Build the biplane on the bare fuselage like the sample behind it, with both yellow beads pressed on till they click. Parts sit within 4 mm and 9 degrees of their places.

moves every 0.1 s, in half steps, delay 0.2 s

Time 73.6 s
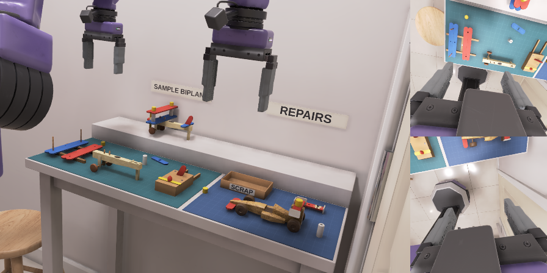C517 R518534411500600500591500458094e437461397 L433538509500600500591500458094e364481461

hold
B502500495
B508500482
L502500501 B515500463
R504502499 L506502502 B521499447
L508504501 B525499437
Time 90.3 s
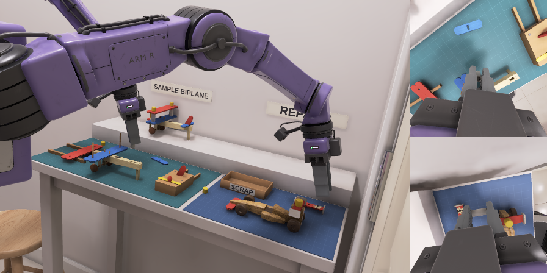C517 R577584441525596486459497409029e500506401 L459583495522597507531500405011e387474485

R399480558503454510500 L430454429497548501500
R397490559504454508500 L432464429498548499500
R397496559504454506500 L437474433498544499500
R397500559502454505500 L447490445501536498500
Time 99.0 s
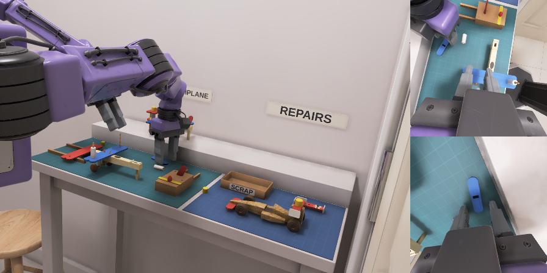C517 R481602508500600500568500573041e474524428 L449575495552582476458500409024e345493512

hold
R500500500500500500460
hold
hold
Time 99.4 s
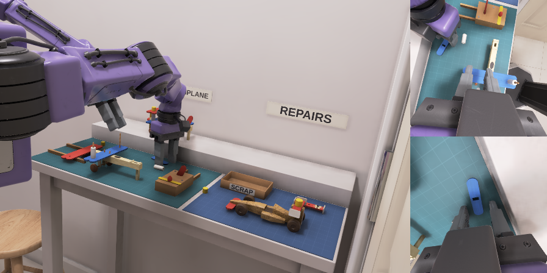C517 R481603508500600500568500573041e474525428 L449575494552582476458500409024e345493512

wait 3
R497486497500506500500
R494470492501512503500e521472488
R491460482501524503500
R488458473502534505500
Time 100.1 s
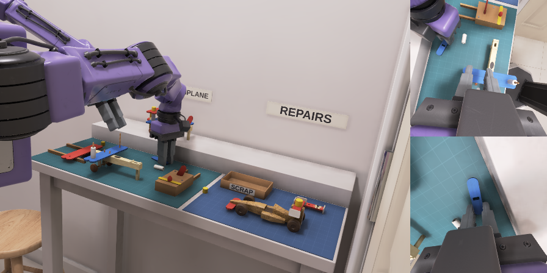C517 R481603508500600500569500573017e474524428 L449575494552582476458500409024e345493512

R483462464502540505500
R479466459502544507500
R476470453499544508500
R475472451499544508500
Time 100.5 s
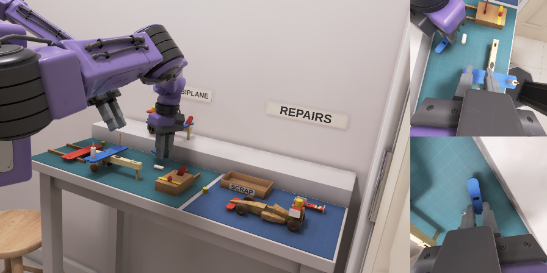C517 R480596505498600502580500560017e479515424 L449575494552582476458500409024e345493512

R475476451499544508500
R476478449499544508500e517446464
R474480448499546508500e515450463
R474480448499546508500
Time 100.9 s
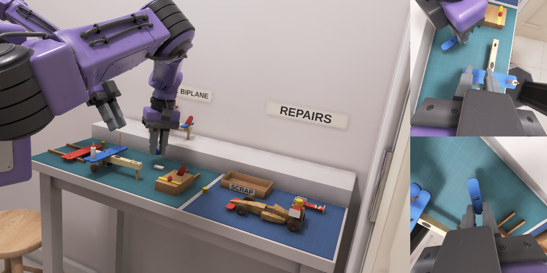C517 R475592497495600503593503537017e483503418 L449575494552582476458500409024e345493512

R476482449497544508500
R476482449497544508500
R474484448497544508500
R474486448497544508500 L504500501500500500511
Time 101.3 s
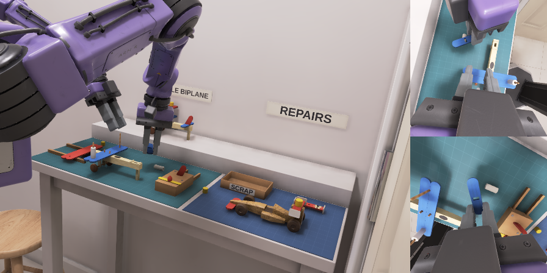C517 R471588488492600505599508511017e485495412 L449575494552582476458500409024e345493512

R474490448497544509500 L524506504
R474492448497544509500 L550516509
R477498452497542509500 L576540514
R479504457497540509500e498474476 L591562517
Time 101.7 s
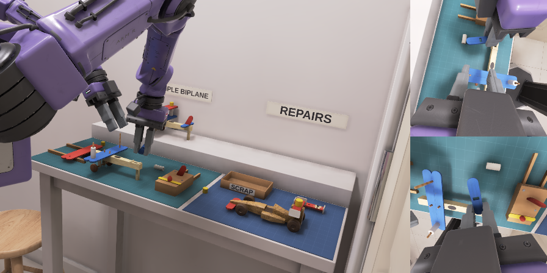C517 R467586479489599506598512485017e484486406 L450575495552582476458500409035e346493512

R484510467497532508500e499486485 L595576514
R487512476498524506500e501492492 L588580510501500498500
R492508487 L571570504
R496504494499506502500 L551556501
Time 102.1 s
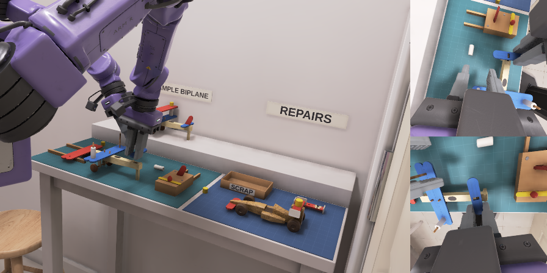C517 R463586472485599508591517462017e484481402 L463583497551582476458499409035e362498514

L529534497
L513516498
hold
hold
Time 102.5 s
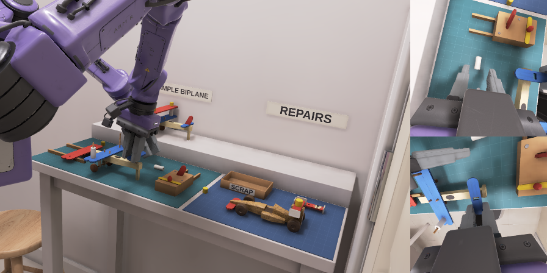C517 R462587470484598508588518457017e484481401 L473594498552582476458500409035e373505515

hold
R498508499498500499500 L513518494
R496516499 L526534488
R496520499 L529540485
R498518499 L526534488
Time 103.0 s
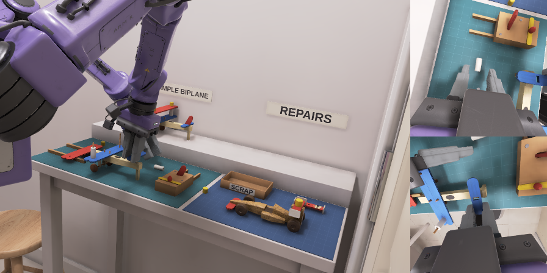C517 R462587470484598508588518457017e484481402 L474595498552582476458500409035e374505515

R503510499 L515520493
R503504497 L506510496500498500465
R503502497498500493500
R501502498494500487500 L500500500
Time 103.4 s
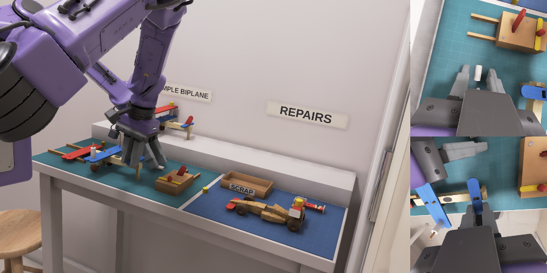C517 R462591470484599507588517457017e483482403 L479601496552582476458500409035e380509514

R500502500491500482500
R497502501490500480500
R499502502490500481500
R500500500493500485500
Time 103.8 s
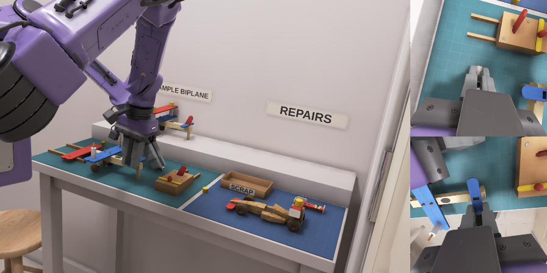C517 R462591470490599505589511456017e479481405 L479601495552582476459500409011e381509513

hold
hold
hold
R500500500500500500512 L498486499497498501500
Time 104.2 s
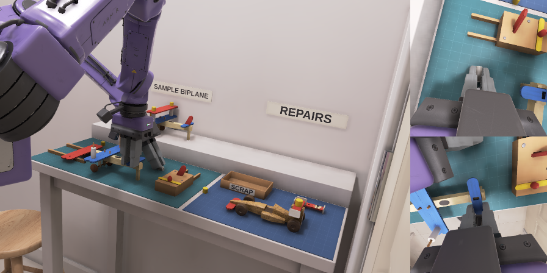C517 R462591470499600500590501456017e473479409 L479601495552582476459500409011e381509513

R500498500 L498472499494494504500
R502484501500496500500 L496466501484486509500
R504470499500488500500 L492470499476480515500
R510464501500476500500 L490474499471476517500
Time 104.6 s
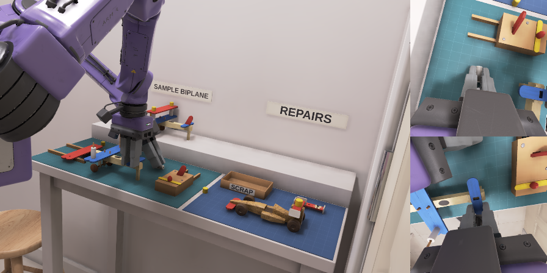C517 R462591470500600500590500456017e473479409 L479599495552582476460498408011e380508513

R518468502500464500500 L488476498470474519500
R526474505500456500500 L485478499469474521500
R532480505500452500500 L485478501469472523500e488500504
R534482506500452500500 L483478500469472523500
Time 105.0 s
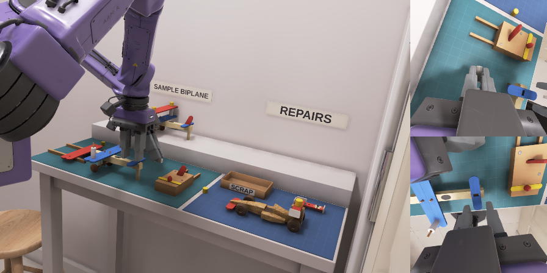C517 R463586470500600500594500467029e475478406 L477594495548582470473481405011e378507514

R536486506500450500497e542520483 L483480500471472524500
R537490504501450498500e541522485 L482480502471472524500
R538490505501450498500 L482480502472474526500
R538492505500452500500 L480480502472474526500
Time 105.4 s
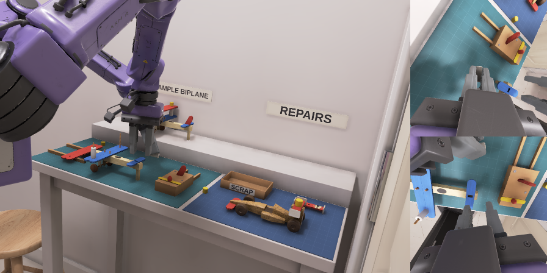C517 R469583471500600500600500494026e481480403 L474591495543582463493462408011e377506514

R540494508500452500500 L480480502472474526500
R540496508500452500500 L480480503474472527500
R538498507500452500500 L480480503473472529500
R540498506500452500500 L480480502473474529500
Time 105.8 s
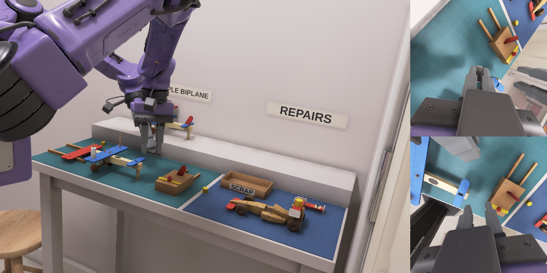C517 R476581472500600500597500523026e488484401 L471587496537581455514448416011e376505514

R538500505501450498500 L480480502475474529500
R540502506501450498500e529530489 L480480502475474529500
R538504505500450500500 L478482503475474529500
R538506505500452500500 L478482503476474532500
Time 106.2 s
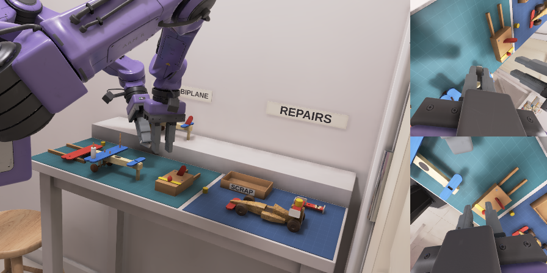C517 R482581473500600500586500550026e492488399 L468584496531579448536439429011e376503513

R538508507500452500500 L478482503476476532500
R534514506500454500500 L478482503478476533500
R528518504500456500500 L478480503478476533500
R520518503500462500500 L478482503477476534500
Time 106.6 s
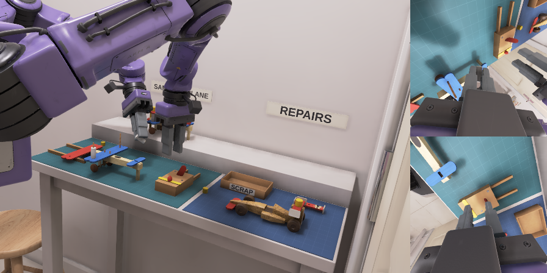C517 R489582474500600500568500573026e497493398 L464581497526577441557439445011e376502513

R514516503501472498500 L478482503477476534500
R508510503501482498500 L478482503479476535500
L478482503479476535500
L477484505481476536500
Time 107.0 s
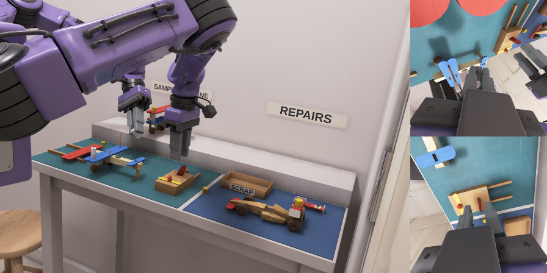C517 R493585475500600500549500587026e499498398 L460578497520573434575446462011e377501512

L476484502481478536500
L475484504480478538500
L475484504480480538500
L475488504482480538500
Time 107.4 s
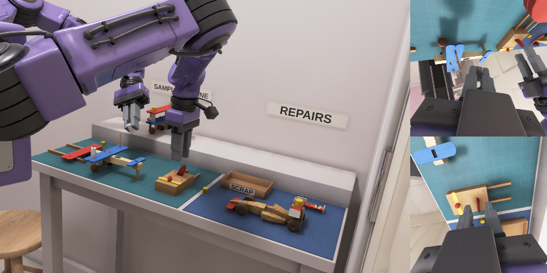C517 R493586475500600500546500589026e499498398 L456575498515568429589459480011e377500512

L475492504482480538500
L478496503483480536500
L480500503485482535500
L484504503487486530500
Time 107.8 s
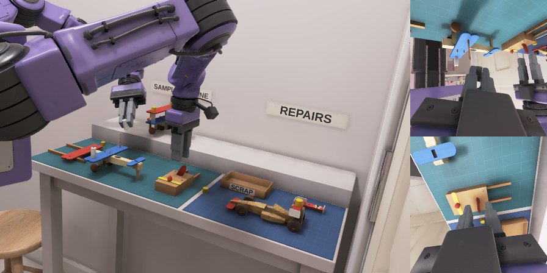C517 R493586475500600500546500589026e499498398 L452573499510563423598479495011e378500511

L489504502490490522500
L494504500495494513500
hold
hold
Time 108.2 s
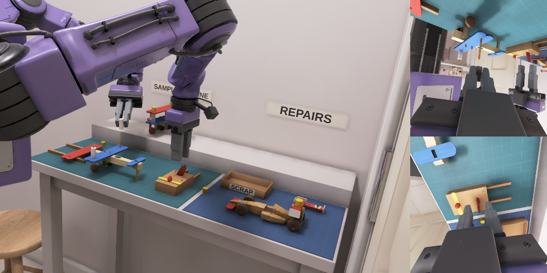C517 R493586475500600500546500589026e499498398 L449573499506558419600497505011e379502512

hold
R499516497500498500500 L502506501
R497532497500496500500e508520503 L502512501498500499500
R497544497 L502516501
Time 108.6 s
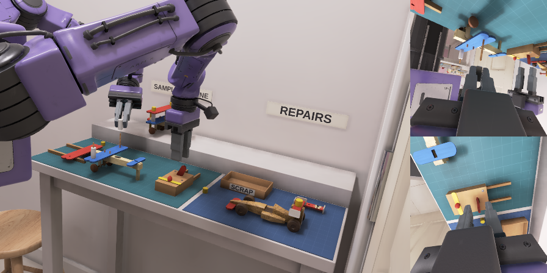C517 R493586475500600500546500589026e499498398 L449573499505558419600500506011e380502512

R498542499 L500518500
R500536500500498500500 L500520500
R500528500 L498522499e501514504
L499532497e502520505
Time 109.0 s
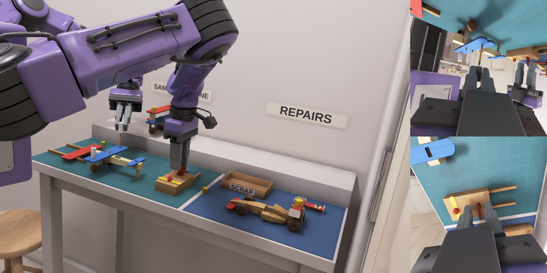C517 R493592475500600500545500589026e500502399 L449576499505557418600500506011e380504512

R500508500500500500474 L499542497
R500502500 L499548497
L500544500
L500530500
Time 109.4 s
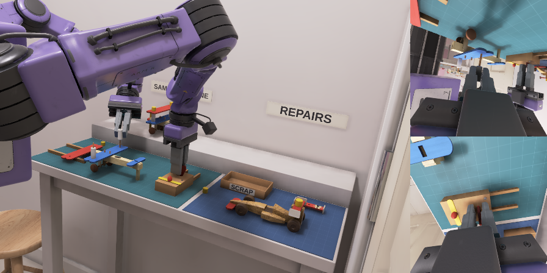C517 R493595475500600500544500590003e501503400 L449582499505557418600500506011e381507513

hold
hold
hold
hold
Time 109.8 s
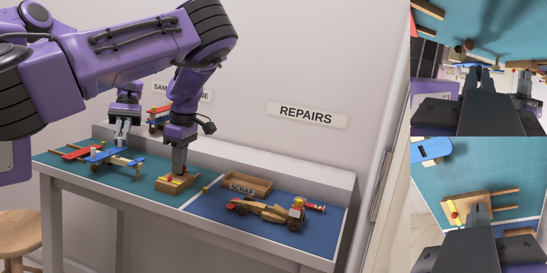C517 R493595475500600500544500590003e500503400 L449587499505557418600500506011e383510513

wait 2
R500478500 L500500500500500500513
R496454499 L499498504
R478434501503500497500 L498486518
R455430501505500491500 L496474535502500501500
R423438502507498487500e470444500 L493470544507502498500
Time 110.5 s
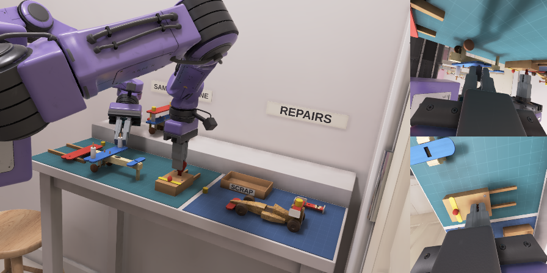C517 R493591475500600500544500590003e500502399 L449586499505557418600500506011e383510513

R397450504508498484500e458442511 L488472545512504496500
R384470504510498484500 L477482536524506493500
R384486504510500484500 L465492526533510490500
R406506501509500486500 L456500516540514489500
